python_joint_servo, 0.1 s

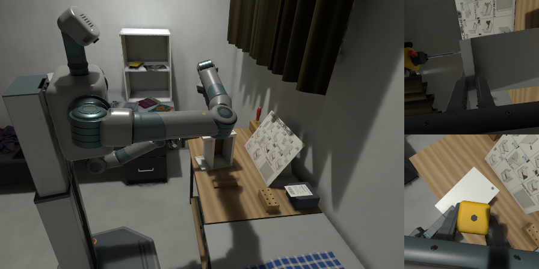R joints 83 5 -70 92 -114 94 -134, 647 122 369, 32 21 -92, 57 -82 1, 42. L joints -10 -5 -8 122 -16 -23 99, 612 168 216, 100 -1 0, 0 0 -100, 16. Torso joints 758. Base. Camera 133 -974 909, 33 80 -50, 93 -36 4
right.servo_j([1.452, 0.093, -1.230, 1.605, -1.990, 1.639, -2.337])
right.gripper.move(0.042)
left.servo_j([-0.168, -0.088, -0.135, 2.126, -0.282, -0.399, 1.722])
left.gripper.move(0.016)
torso.move(0.758)
base.move(0.000, 0.000, 0.000)

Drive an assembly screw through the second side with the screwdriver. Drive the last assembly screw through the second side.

right.servo_j([1.439, 0.090, -1.237, 1.601, -2.004, 1.639, -2.298])
right.gripper.move(0.032)
left.servo_j([-0.172, -0.117, -0.124, 2.120, -0.302, -0.380, 1.721])
left.gripper.move(0.000)
